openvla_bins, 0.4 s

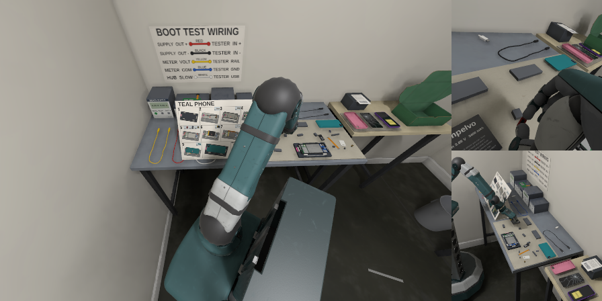R 323 -99 899, -15 35 93, 87 -41 29, 3, tips 18 32 106, 19 55 108, 7 44 68. Base. Head -59 50. Camera 1540, 0 -64 -77

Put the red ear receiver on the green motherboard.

128 128 128 128 128 128 3 128 128 128 128 128 128 128 128 128 118 128 131 128 128
